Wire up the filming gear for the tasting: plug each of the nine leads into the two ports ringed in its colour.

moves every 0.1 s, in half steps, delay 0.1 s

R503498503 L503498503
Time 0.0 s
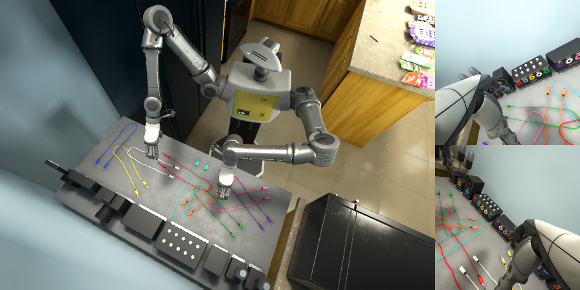C562 R436740372500600500482500402104t509490633i525612635m507613635r489613631e445634465 L516744326500600500518500598104t509510633i525388635m506387635r489387631e603668337

R503492503 L502494502
R502480502e497484495 L502482500e498486500
R502466502e493470494 L504466501e498470498
R502454502e497458495 L503452503e500458500
R503444503e509452496 L503444503e500456502
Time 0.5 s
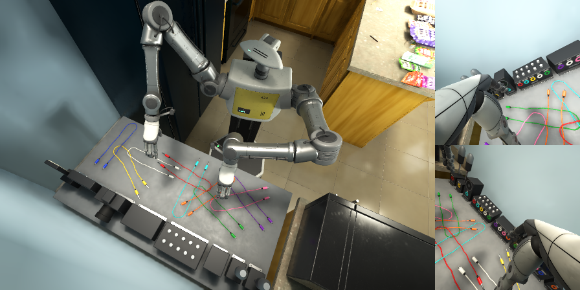C562 R435734372500600500482500402104t509490633i525612635m507613635r489613631e446628465 L516737326500600500518500598104t509510633i525388635m506387635r489387631e603662337

R503448503e505454495 L503450503e500458500
R503456503e497460493 L503458503e498462500
R502460500e495462493 L502460502e496462499
R502460500e495462493 L502458500e498464500
R502460502e495462495 L502460502e498464498
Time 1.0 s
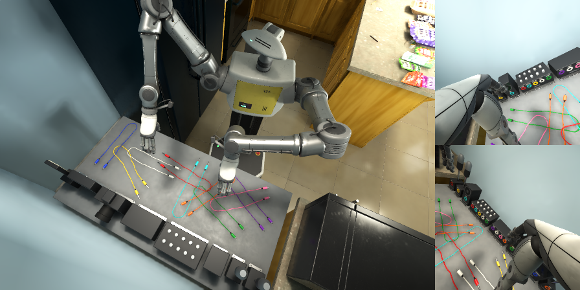C562 R436722372500600500482500402104t509490633i525612635m507613635r489613631e447618465 L516726326500600500518500598104t509510633i525388635m506387635r489387631e604652337

R503460503e493464496 L503462503e498464498
R503468503e485470495 L503470503e497468497
R503484503e485484493 L503484503e497484497
hold
hold
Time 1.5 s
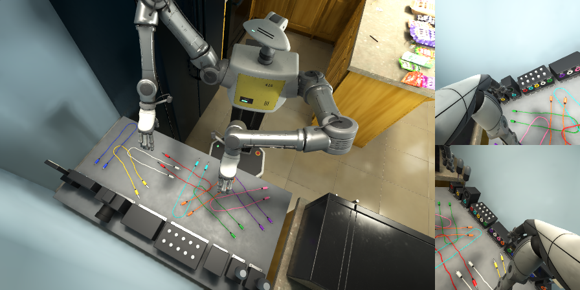C562 R436716372500600500482500402104t509490633i525612635m507613635r489613631e445609465 L516719326500600500518500598104t509510633i525388635m506387635r489387631e603643337

hold
L504496501
hold
B500494500
B501481499
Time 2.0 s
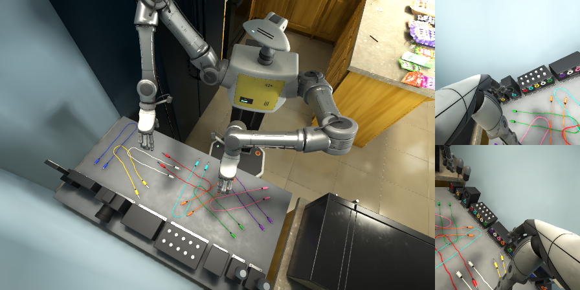C562 R436715372500600500482500402104t509490633i525612635m507613635r489613631e445609465 L516719326500600500518500598104t509510633i525388635m506387635r489387631e603643337

B502468498
B503460497
B503458497
B502463497
B501475498
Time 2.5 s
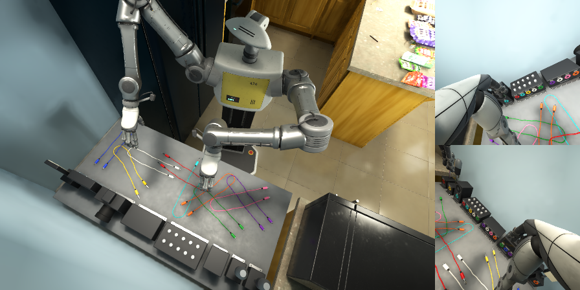C562 R415716376501600500481500402104t509490633i525612635m507613635r489613631e428609468 L494719328501600500519500598104t509510633i525388635m506387635r489387631e585644338

B501489499
hold
hold
hold
hold
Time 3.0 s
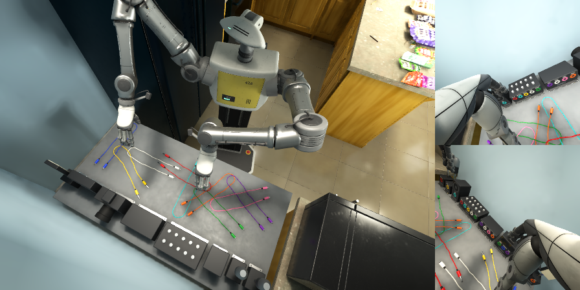C562 R413715376500600500481500402104t509490633i525612635m507613635r489613631e422609469 L493719328500600500519500598104t509510633i525388635m506387635r489387631e580643339

hold
hold
hold
hold
hold
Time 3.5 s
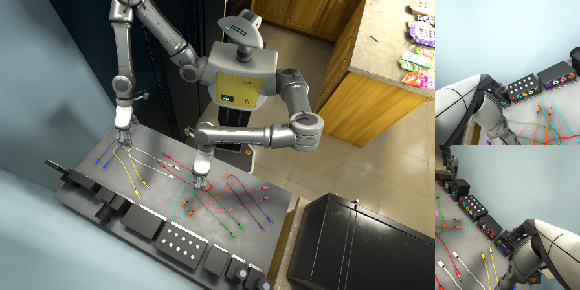C562 R411716377500600500481500402104t509490633i525612635m507613635r489613631e422609469 L490719329500600500519500598104t509510633i525388635m506387635r489387631e578643339

hold
L496502507503500503500
L490508518510498508500
L485516531519494516500e506522491
L477520546531492527500e513532487
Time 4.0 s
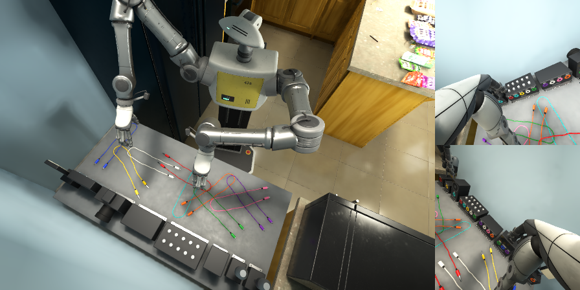C562 R411716377500600500481500402104t509490633i525612635m507613635r489613631e422609469 L488721333494599508517493598104t509510633i525388635m506387635r489387631e579646338

L468522561543488536500e520548482
L459516573556480543500e525562479
L451502581569474550500e531574478
L447482582580466557500e542586479
L447456574593458562500e547600482
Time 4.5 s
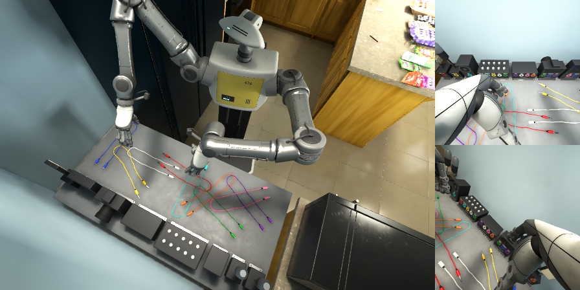C562 R411715377500600500481500402104t509490633i525612635m507613635r489613631e422609469 L476723352456576547511452587104t509510633i525388635m506387635r489387631e584658334

L451428553605450562500e552608487
L463404520618442561500e557618494
L480390477628436561500e561624503
L504388427638432561500e569630513
L531398388645432559500
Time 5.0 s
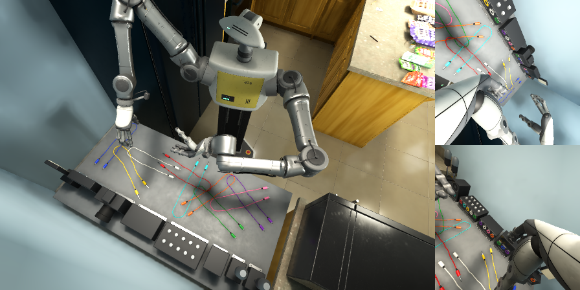C562 R411715377500600500481500402104t509490633i525612635m507613635r489613631e422609469 L464693353409471530530405498104t509510633i525388635m506387635r489387631e602691332

L557412373652436561500
L577432374658446564500
L596464374659452566500
L613504371659456568500e535616553
L626546376655458569500e532610560
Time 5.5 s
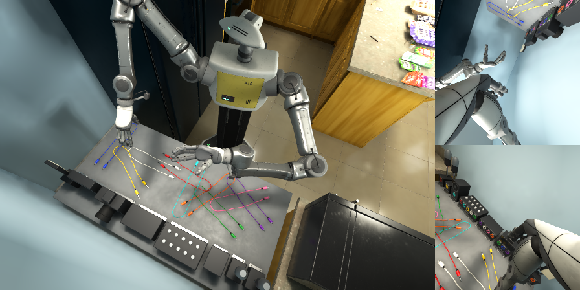C562 R411715377500600500481500402104t509490633i525612635m507613635r489613631e422609469 L486679313444469423581501441104t509510633i525388635m506387635r489387631e616719341

L633584392650458570500e530608566
L633614417642456571500e526600569
L636634440632452568500e529588572
L640642461621446564500e531576572
L641642482609442555500e531566572
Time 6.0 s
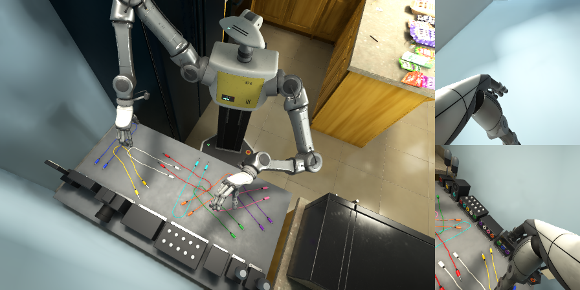C562 R411715377500600500481500402104t509490633i525612635m507613635r489613631e422609469 L523714291471559425557574536104t509510633i525388635m506387635r489387631e627743360

L636638504598442548500e529556570
L624628523585444541500e528546568
L611614537575446533500e523538561
L595598544566452527500e519530553
L580582546555458520500e517522545
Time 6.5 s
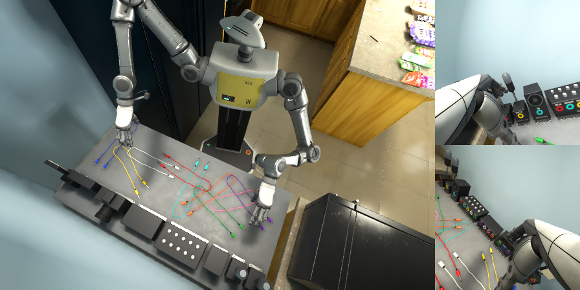C562 R412715377500600500481500402104t509490633i525612635m507613635r489613631e422609469 L552746297468589468505535594104t509510633i525388635m506387635r489387631e634754375

L566564545544464512500e515516536
L551548540535472508500e510510527
L534532530523480505500e506508518
L520518519514488503500e502504509
hold
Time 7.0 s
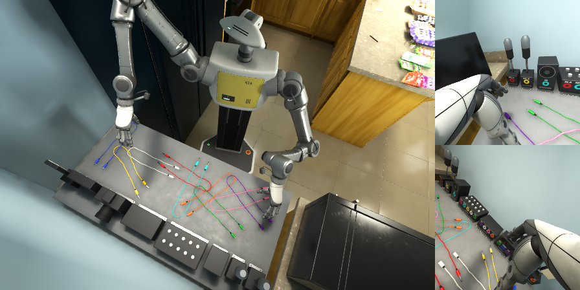C562 R412715377500600500481500402104t509490633i525612635m507613635r489613631e422609469 L566760307463592490477501597104t509510633i525388635m506387635r489387631e638759386

hold
hold
hold
hold
L503498505
hold
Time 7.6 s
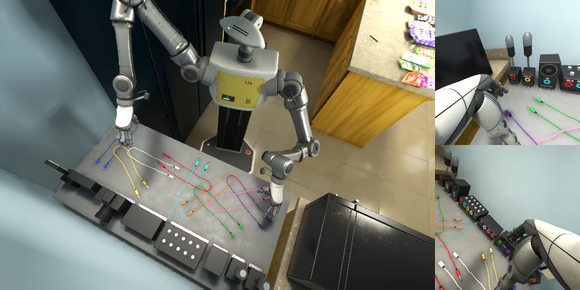C562 R411715377500600500481500402104t509490633i525612635m507613635r489613631e422609469 L566761308463593491476500597104t509510633i525388635m506387635r489387631e638759386

hold
hold
hold
R502500500
R503504495498500500500
R503510488496498499500
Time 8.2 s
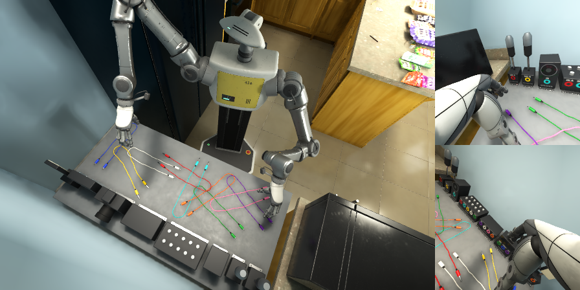C562 R412716376500600500481500402104t509490633i525612635m507613635r489613631e420610469 L566761308463593491476500597104t509510633i525388635m506387635r489387631e638759386

R503516484494498499500
R504520480492498498500
R506522475492498498500
R509526469490498498500e438562494
R512528466488500497500e431578497
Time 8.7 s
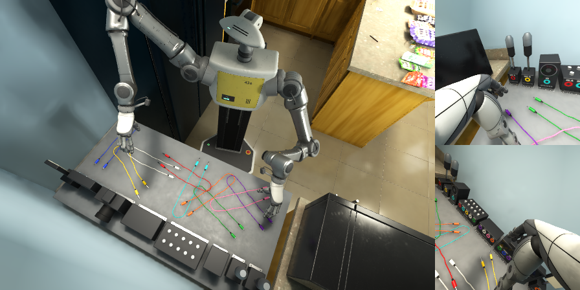C562 R413722369502600493483494402104t509490633i525612635m507613635r489613631e408622468 L566761308463593491476500597104t509510633i525388635m506387635r489387631e638759386

R515528462486500497500e432588493
R517532461486502497500e433598489
R517532459487504495500e433610489
R517530459487504495500
R519530459487506495500
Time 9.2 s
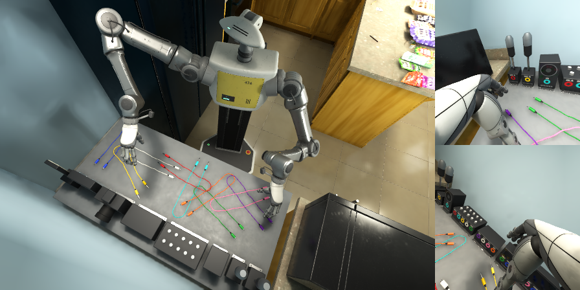C562 R416730358506598483481484403104t509490633i525612635m507613635r489613631e393642466 L566760308463593491476500597104t509510633i525388635m506387635r489387631e638759386

R521532462487510493500
R522532466490512492500e467644484
R521530468492512492500e477648485
R521530472494514490500e490648479
R521532478494516488500e504650480
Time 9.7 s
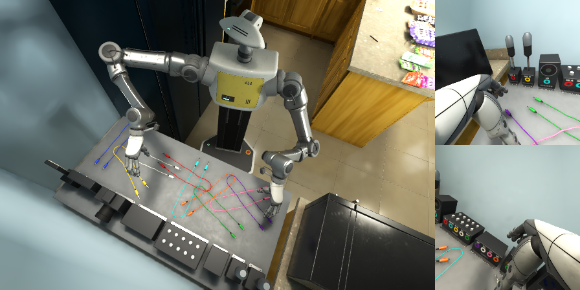C562 R421740346511595473468477408104t509490633i525612635m507613635r489613631e382687462 L566761308464593491476500597104t509510633i525388635m506387635r489387631e638759386

R522532482496516489500e516650481
R521534486500516490500e525638479
R523534491503514488500e534626477
R524532493505514487500e542620479
R523532497507514487500e548612478
